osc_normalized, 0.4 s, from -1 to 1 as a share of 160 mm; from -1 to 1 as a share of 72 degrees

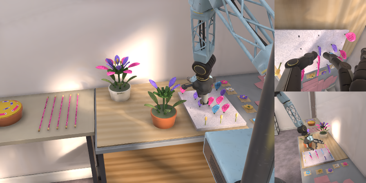R 739 58 102, 41 -15 -90, 91 8 40, 17, tips 0 -21 176, 30 124 157, 0 19 178, -30 125 157. Camera -433 467 864, 86 -6 -51, -9 -100 -3

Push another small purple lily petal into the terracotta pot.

[0.066, -0.027, -0.164, 0.000, 0.000, 0.000, 0.78, 0.000, 0.000, 0.000, 0.000, 0.000, 0.000, 0.000, 0.000, 0.000, 0.000, 0.000, 0.000]
